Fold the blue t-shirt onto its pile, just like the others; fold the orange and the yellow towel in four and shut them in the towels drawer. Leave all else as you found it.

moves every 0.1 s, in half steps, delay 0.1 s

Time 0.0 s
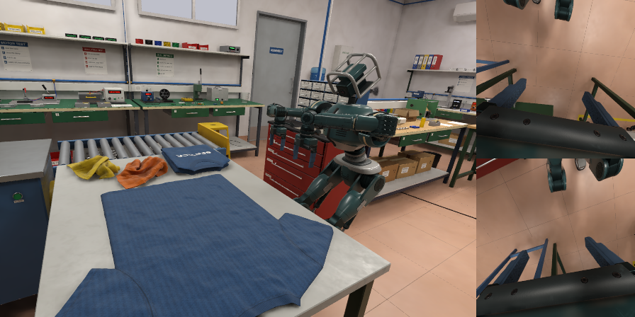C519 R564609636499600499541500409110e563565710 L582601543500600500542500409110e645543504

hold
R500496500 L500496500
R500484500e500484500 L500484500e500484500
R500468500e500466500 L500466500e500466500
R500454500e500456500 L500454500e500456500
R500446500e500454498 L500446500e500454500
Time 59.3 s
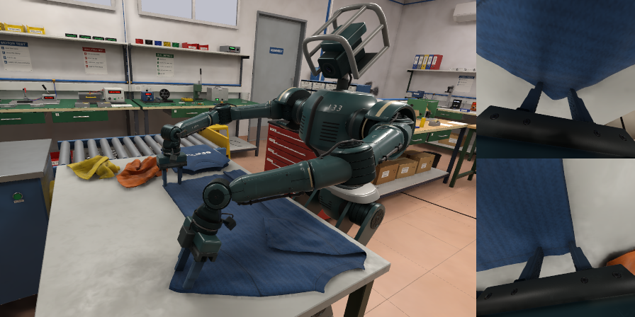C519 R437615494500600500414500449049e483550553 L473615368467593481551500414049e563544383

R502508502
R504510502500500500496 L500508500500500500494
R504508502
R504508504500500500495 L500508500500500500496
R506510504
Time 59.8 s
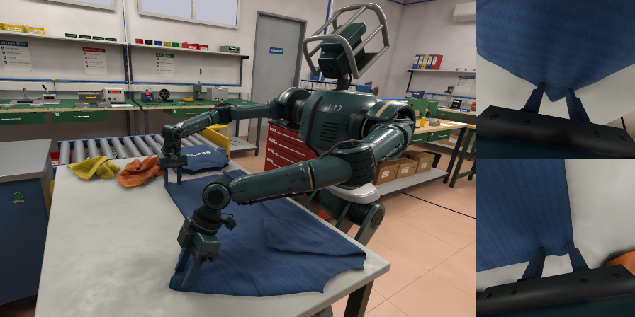C519 R437615494499600499414499449042e483550554 L473615368467593481551500414042e563544383

R506510504500500498496 L502508500502500498496
hold
R504510502500500500496 L500510500500500500495
R506508504
R506510504502500500496 L500510500500500498496
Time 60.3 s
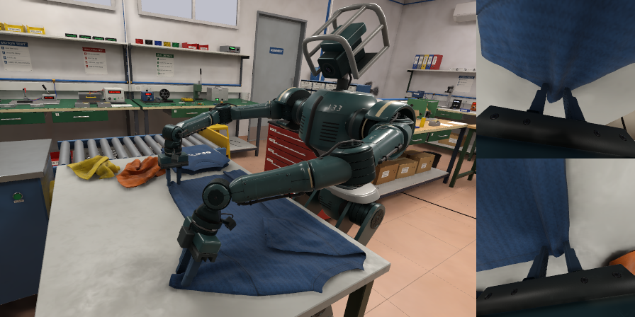C519 R438615495499600499414499450029e483550555 L473615368467593481550501414029e563544383

hold
R504510502500500498496 L502510502500500498495
R506510504
R506510504500500498495 L502510500502500500496
R506510504
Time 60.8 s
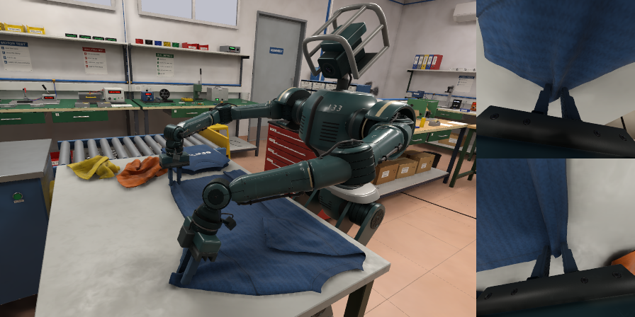C519 R439615496499600499414499450021e484550556 L473615369467593481550500414021e563544383

R504510504502500500496 L500510500500500498496
R504510504 L502510500500500498500
R504510504500498500496 L502510500500500498496
R506510504
R506510504500500498497 L500510500500500500497
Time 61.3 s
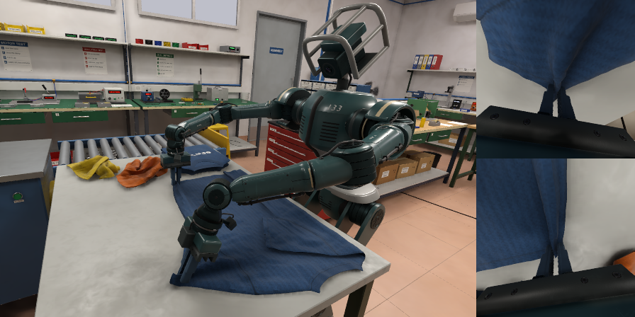C519 R440615496499600499414499449009e484550557 L474615369467593481550501414009e563544383

R506510504
L502510500
R506510504
hold
hold
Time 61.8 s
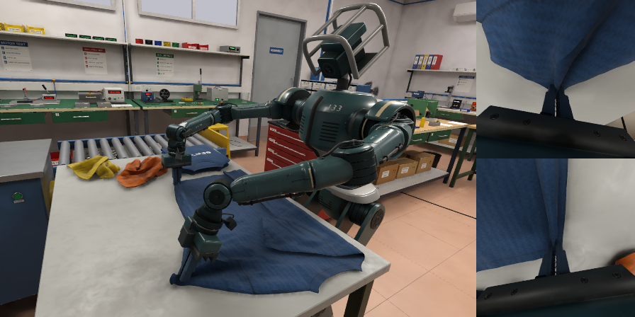C519 R441615497499600499414499449004e484550558 L473615369467592481550501414004e563544383

hold
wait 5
R504506504 L506498502
R506500504500500502500 L512486505
R506490504500500504500 L516466507500498498500
R508484504498500504500 L521450511
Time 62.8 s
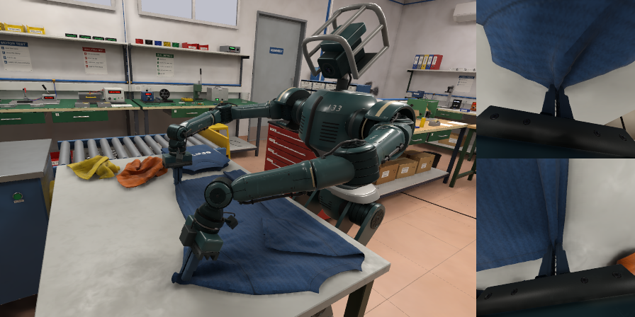C519 R442615497499600499414499449004e484550559 L474615369467593481550501414004e565543381

R506482504498500504500 L525446513
R506484504498500506500 L527448514
R508486504496500506500 L527448516498500500500
R508488504496500506500 L529448518498500502500
R508490504496500506500 L531448518
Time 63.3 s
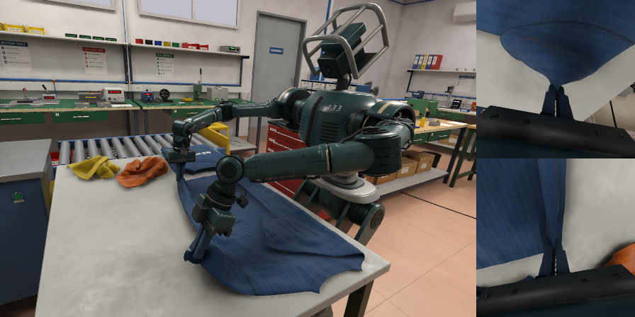C519 R444610498494600497414493449004e486548564 L481600373468593481551500414004e572534376

R506492504496500508500 L531450518500500502500
R508492504496500508500 L533454520498500502500
R508494504498500506500 L533456522498500502500
R510494505498500506500 L535462522500500502500
R510494507496500506500 L537468522500500502500
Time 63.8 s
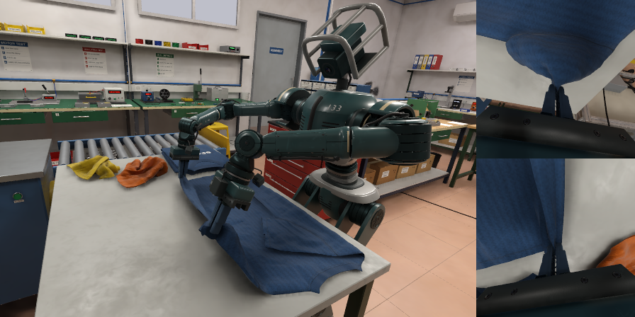C519 R446608500488599493415486450004e488547569 L490587378465591479551500414004e580526371

R512494507496500508500 L541472522
R512496507496500508500 L545474525
R514496509496500508500 L547476527
R513496511496500508500 L548478529
R516496509496500508500 L550480531e532482494
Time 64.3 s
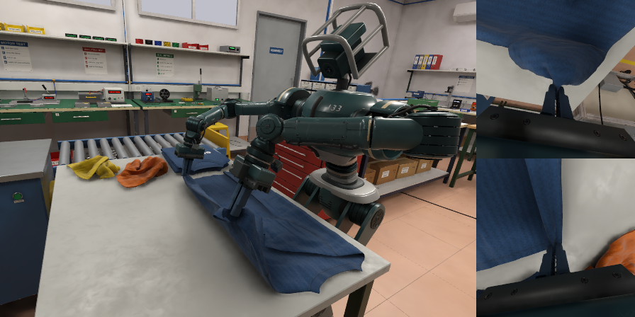C519 R448607501482598490416479450004e490546575 L500580384464591479551500414004e590522368

R516496509496500508500 L552484531
R516496509494500508500 L552488531
R514498509496500508500 L550492529
R514500509496500506500 L550498529502500494500
R514502509496500506500 L550506529505500490500
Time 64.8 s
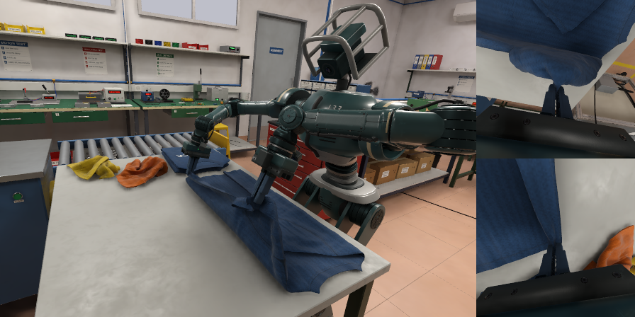C519 R453606504474595485418470451004e494546582 L515575393464591479551500414004e598519366

R514502509496500508500 L550512531507500490500
R514504507496500508500 L550514531507500490500
R514504507496500508500 L552518531507500490500
R514506507496500508500 L550522529507500490500e516500497
R512506509496500508500 L548524529505500488500
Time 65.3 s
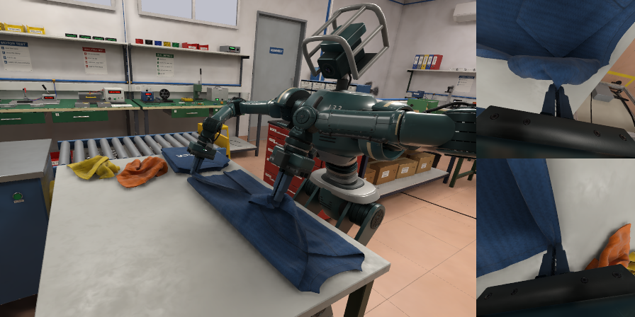C519 R456606506467593481420463453004e498545587 L529578401472594483551500414004e603520365

R512504507496500508500 L547524527505500488500
R512506507496500506500 L545528525507500490500
R512506505496500506500 L543530524507500490500
R510506507496500506500 L539534524507500488500
R508506506496500506500 L539538522507500488500
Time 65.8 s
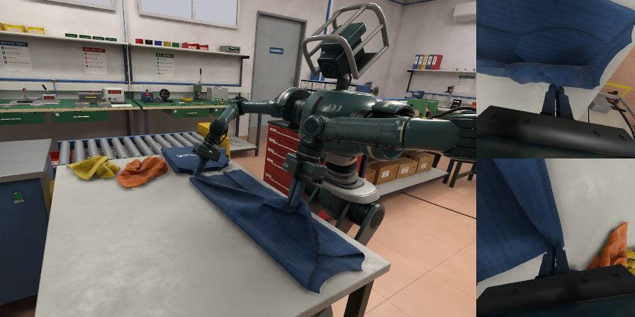C519 R459608508462590478422456454004e501545591 L540584408480597488551500414004e606522364

R508508506498500506500 L537544522507500488500
R508508504498500508500 L535546520507500488500
R508510504496500508500 L533550520507500488500
R508510504496500506500 L531550518509500488500e492518502
R508512504498500504500 L527552516509500488500
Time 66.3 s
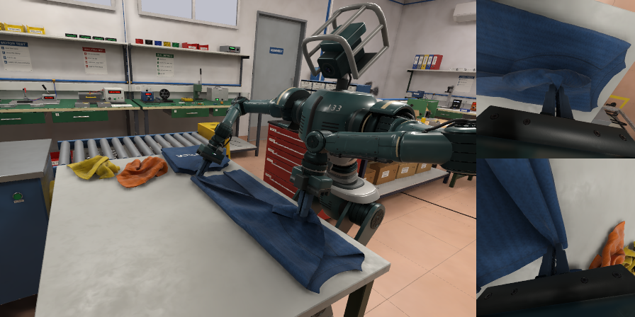C519 R462610509457587475425450456004e504545594 L550596413490599494551500414004e605527363

R508512504498500504500 L521550513507500488500
R508512504 L515542511505500490500
R504510504498500502500 L512530507504500492500
R502506502 L506516502
L502506500
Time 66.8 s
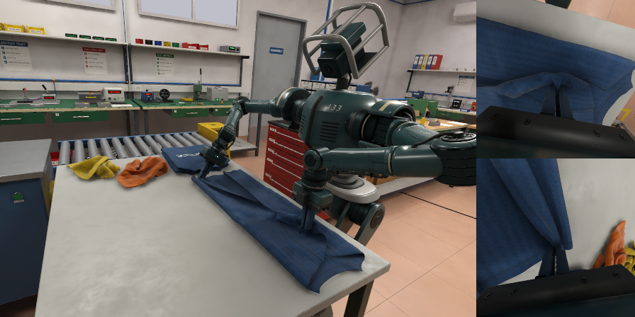C519 R464612510454584473427446457004e506545595 L556608417500600500551500414004e603532363

hold
hold
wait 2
R498500500502500498500 L494488496498500502500
R494496498 L488474493498502504500
R490490495504500496500 L483460489496502506500
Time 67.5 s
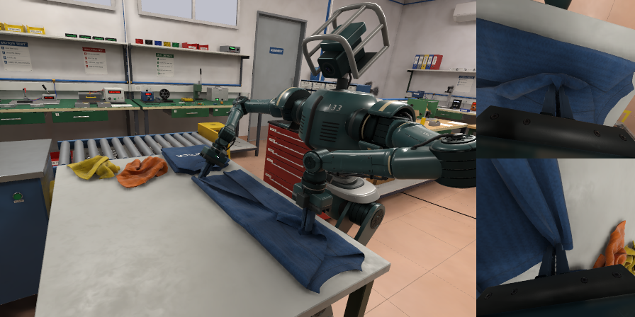C519 R464613510453584473427446458004e506545595 L556610417501600500551500414004e603532363

R490486493504500494500 L477452487496500508500
R488486493 L473450484495500510500
R488488493502500496500 L471452482495500510500
R488488493504500494500 L469456480494500508500
R488488493504500494500 L467462480494500508500e500476502
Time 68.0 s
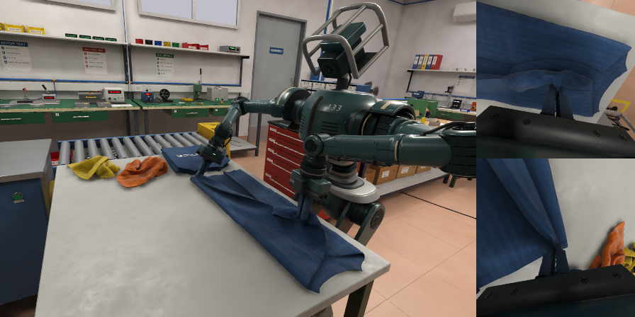C519 R461610509457587475425450456004e504545593 L550597414493600496550500414004e605527363

R488492491502500496500 L465468480495500510500e500478504
R488494493502500496500 L461472478495500510500
R486494491502500496500 L453474473493500510500
R484496491502500496500 L446474469493500510500
R484498491502500496500 L440474465493500510500
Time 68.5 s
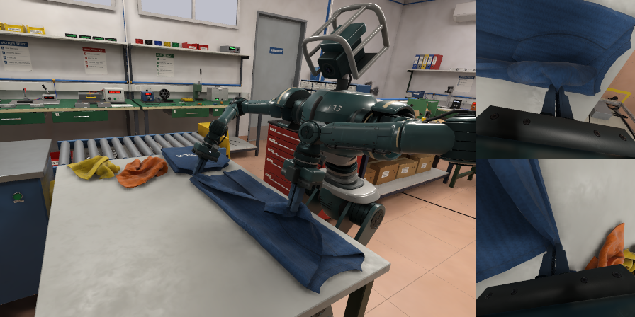C519 R458607507461589477423455454004e501545590 L539588407485598491551500414004e604523364

R484496491502500496500 L440476465493502510500
R484496491502500496500 L440480465493502510500
R484498491502500496500 L442482467495500512500
R486498491504500496500 L446482469495500512500
R488498493504500496500 L454484471493500510500e486490505
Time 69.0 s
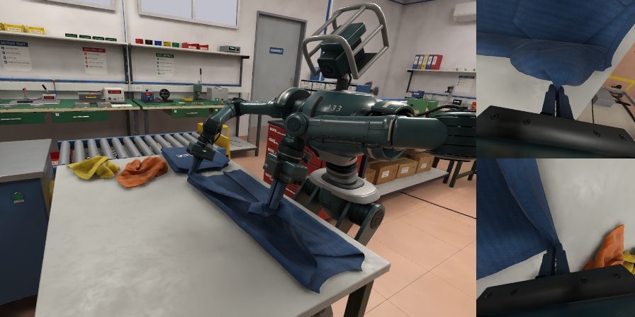C519 R454606504465591479422459454004e497546586 L523582398476596486550500413004e599521365

R492500496502500496500 L465490480493500510500
R494500498 L477494487493500510500
R498500500 L494500496496500508500
R504500502498500504500 L512504507
R510502507498500506500 L533512520
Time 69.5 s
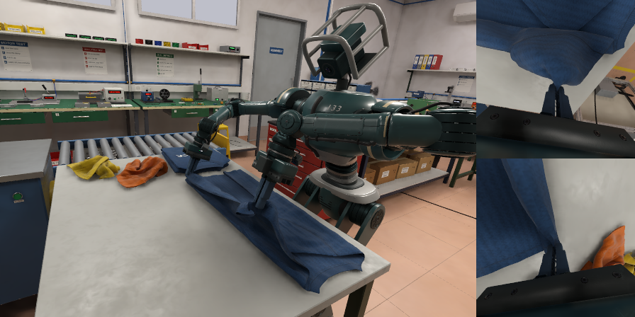C519 R452606503467592481421462453004e496547584 L515580393468593481550500413004e597520366

R512502509496500506500 L548520529
R514504509496500508500 L556526531
R516506509496500508500 L556530531
R514506507496500506500 L550532529
R512506507496500506500 L541532524502500498500
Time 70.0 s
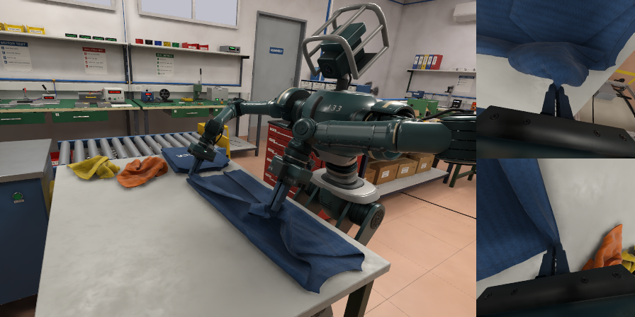C519 R455607505461589478423455454004e499546588 L527585400467593481550500413004e603523364

R510506507496500506500 L535538520504500494500e502508500
R510506505498500506500 L531544520504500494500
R510510505498500506500 L527548518502500494500
R510512505496500506500 L527550516502500494500
R508512504 L523552513504500492500
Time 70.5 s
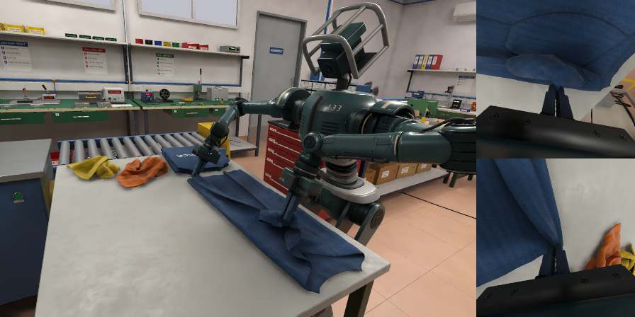C519 R458609506457587475426450455004e502546591 L536595406470594483550500413004e604527363

R508512504498500504500 L521550511506500492500
R506510504498500504500 L516542509504500492500
R504508504 L510530507502500494500
L504514504502500496500
L502504500
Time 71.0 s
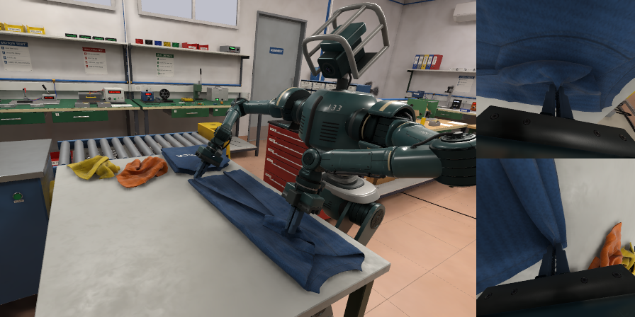C519 R459611508454584473428446457004e503546593 L541607409477596486550500413004e602532363

hold
hold
hold
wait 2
R498498498 L492488496
R496494498502500498500 L486474491498500502500
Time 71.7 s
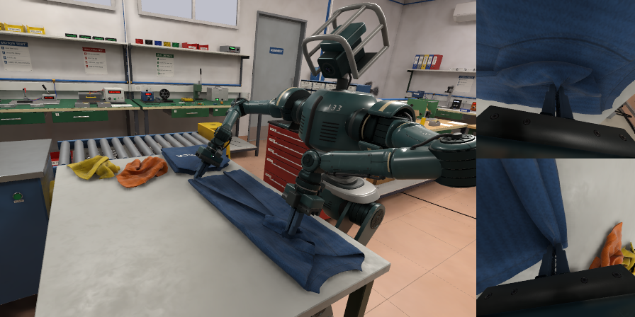C519 R460612508454584473427446457004e503546593 L542608409478597487550500413004e602533363

R492490496504500494500 L477458487498500504500
R492488496504500492500 L471450482498500504500
R490486495504500492500 L465450480498498504500
R492488496504500492500 L463456478498498504500
R490490493504500492500 L461466478498500504500e490478505
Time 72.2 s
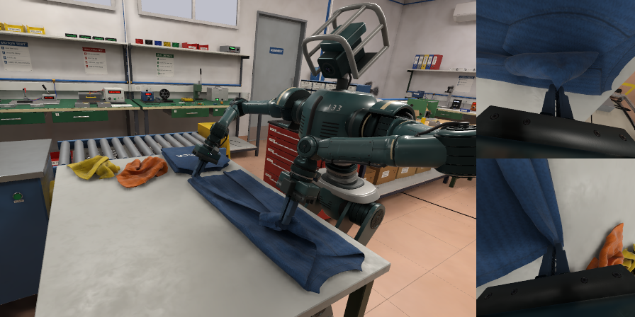C519 R458609507458587476425451455004e502546591 L535598405475596485551500414004e603528364

R490492493504500492500 L459472476498500504500
R488496493504502492500 L455476473498500504500
R488496493504500492500e485494483 L452480471498500504500
R488496493506500492500 L448482469498500504500
R486494493506500492500 L446482469498500504500
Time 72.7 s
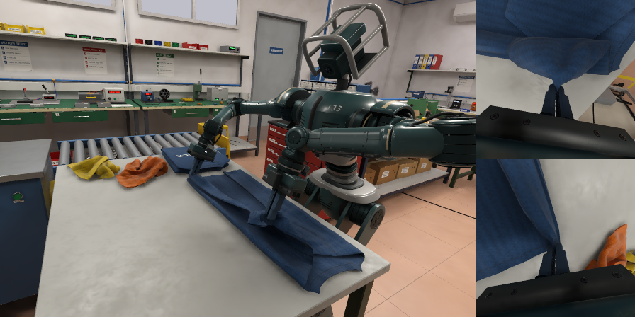C519 R455607505465592480421460453004e498546587 L523590397472594483551500414004e599524365

R488496493505500490500 L444484467498500504500
R486498491505500490500 L444488467498500504500
R486498493506500492500 L446490467498500504500
R488498493506500492500 L446494469498500504500
R488500493505502490500 L448498469498500504500e471494510
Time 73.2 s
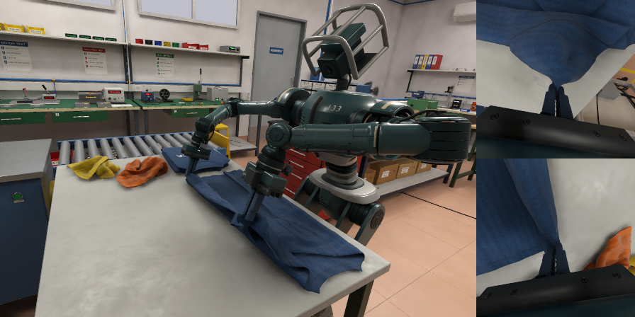C519 R452606503472595484419468452004e494546581 L509586389469593482551500414004e593524367

R486502491505500490500 L450504469e467498512
R486502493507500490500 L452512471
R486504493507500490500 L451524473
R486506491504500492500 L454532471
R488508493504500492500 L454536471
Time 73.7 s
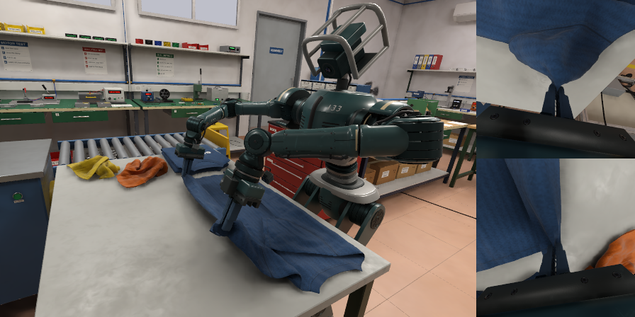C519 R448607501482598489416479450004e490546575 L494589381468593481551500414004e584525370

R488508493507500490500 L455538473
R488510493507500490500 L457540476
R488510493504500492500 L459540478
R488512493504500494500 L463540478
R490512493504500494500 L471534482
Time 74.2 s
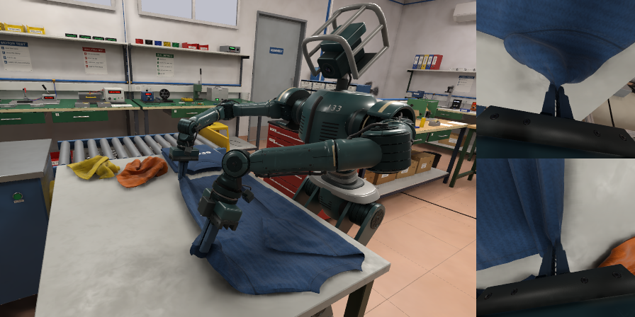C519 R445609499489599494415487449004e487547568 L484599374468593481551500414004e574532374

R492510496 L479526487
L488512493
hold
L500500500
hold
hold
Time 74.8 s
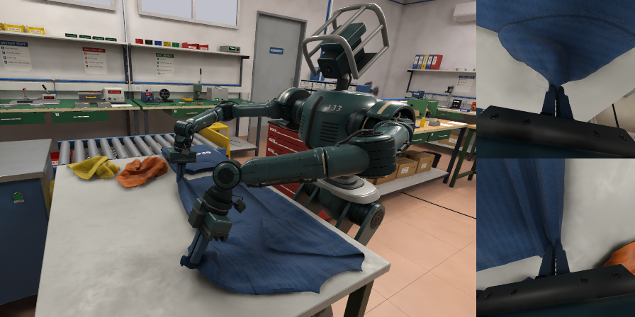C519 R443611498491600495414490449004e486548565 L479605372468593481551500414004e569537377

R500500500500500498500
L502498500
R502496502500500502500 L508490502498500502500
R506492504498500504500 L514482505
R510490507496500506500 L521472511498500502500
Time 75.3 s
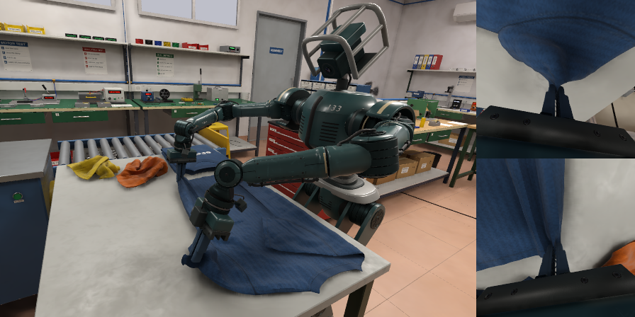C519 R444611498492600495414490449004e486548565 L479604372467592481551500414004e570536377

R510488507496502506500 L529466516498500502500
R512490507496502506500 L533462518498500504500
R512490505496500506500 L535464518498500504500
R510492507496500508500 L535466518498500504500
R508492504496500508500 L537466520498500506500
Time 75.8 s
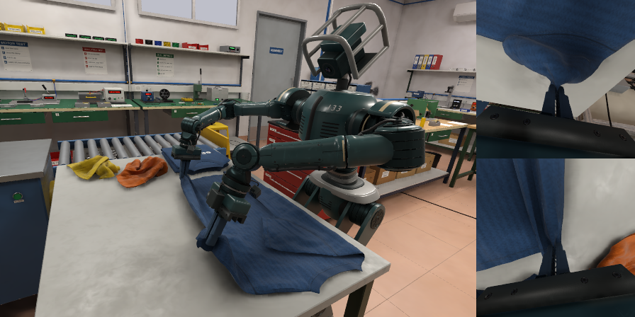C519 R447608500485599491415483450004e488547571 L488594376464591478551500414004e578530372

R510494505496500506500 L539470522498500506500
R510494505496500506500 L539472522498500504500
R510496507496500508500 L541478522498500502500e533480490
R510496507496500508500 L541482524498500504500
R510496507496500508500 L543490524498500504500
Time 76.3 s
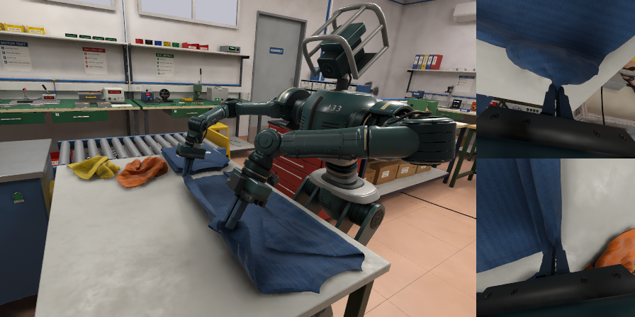C519 R449606501478597487416475451004e491546576 L499587382460588476551500414004e588525368

R510498507496500508500 L545492525
R510498507495500510500 L545492525498500502500
R512498507495500510500 L547494527
R514500507494500508500 L547498527
R512500507494500508500 L545500525500500500500
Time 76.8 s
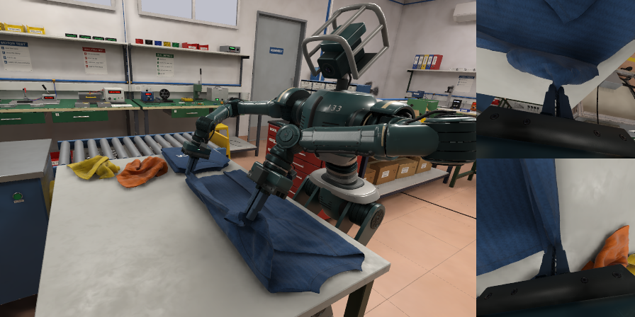C519 R452606503471594484418467453004e494546582 L509585389458587474551500414004e596524366

R512500509496500508500 L543504526
R512502507496500508500 L543512524502500496500
R512506507496500508500 L543520524504500494500
R512508507496500508500 L541526524504500494500e510502499
R514506507496500508500 L539530524502500492500
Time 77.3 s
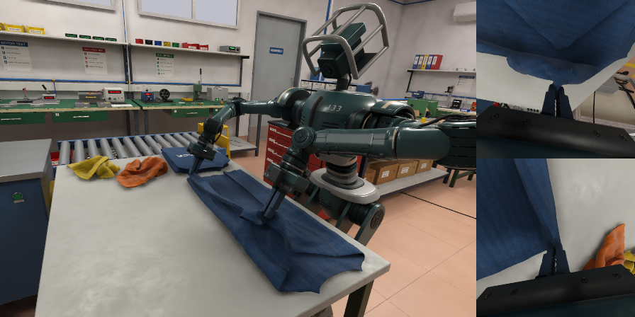C519 R455606505464591479421459454004e498545587 L521587395459588476551500414004e602525364

R514506507496500508500 L537530522502500492500
R512508507496500508500 L537532520504500492500
R510508507496500508500 L537534520507500490500
R510510507496500506500 L533536520507500490500
R510512507496500506500 L531540520507500490500
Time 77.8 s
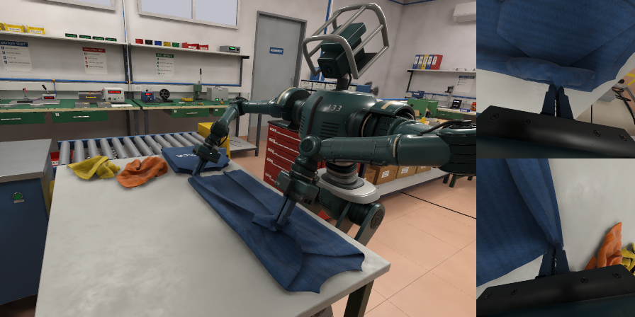C519 R458608507457587475425451456004e501545591 L532596402466592479551499414004e604527364

R510512505496498506500 L529542516507500490500
R508512504498498506500 L525542513504500492500
R506510502498500504500 L517534511502500494500
R504508502 L512526509502500494500
R502506502 L506514504
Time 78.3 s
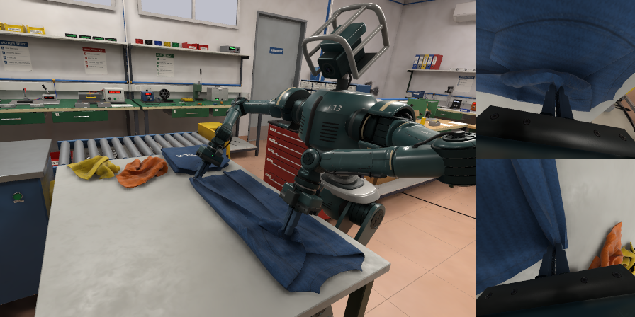C519 R460611508454584473427446457004e504545593 L539607406473595483551499414004e603532363

hold
hold
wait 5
R500498500502500498504 L500500500500500500504
R498496500504500496512 L500498500502500502518
R496494498504500492500 L500496498
